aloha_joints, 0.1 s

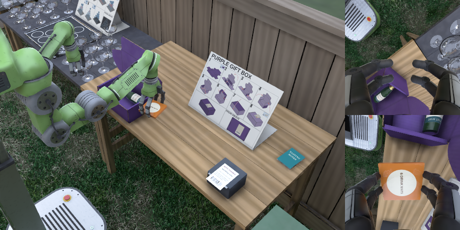R joints -1 1 78 29 52 -137 39, 558 -187 919, 0 0 -100, 97 25 0, 88, tips 19 -54 147, 18 50 147, -18 50 147, -18 -54 147. L joints 11 -34 87 65 56 -140 -86, 459 265 926, 14 0 -99, 63 77 9, 36, tips 18 26 131, 18 -26 131, -18 -26 131, -18 26 131. Torso joints 695. Base. Camera -207 -1151 2033, 49 53 -69, 73 -68 0
[0.193, -0.599, 1.514, 1.132, 0.974, -2.451, -1.501, 0.29, 0.018, 0.026, 0.131, 0.018, -0.026, 0.131, -0.018, -0.026, 0.131, -0.018, 0.026, 0.131, -0.023, 0.010, 1.356, 0.512, 0.901, -2.392, 0.673, 0.70, 0.019, -0.054, 0.147, 0.018, 0.050, 0.147, -0.018, 0.050, 0.147, -0.018, -0.054, 0.147, 0.695, 0.000, 0.000, 0.000]

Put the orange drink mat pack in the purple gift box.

[0.194, -0.599, 1.514, 1.132, 0.975, -2.451, -1.501, 0.29, 0.018, 0.026, 0.131, 0.018, -0.026, 0.131, -0.018, -0.026, 0.131, -0.018, 0.026, 0.131, -0.100, -0.006, 1.365, 0.527, 0.923, -2.415, 0.568, 0.58, 0.019, -0.039, 0.147, 0.018, 0.024, 0.145, -0.018, 0.023, 0.144, -0.018, -0.023, 0.145, 0.695, 0.000, 0.000, 0.000]
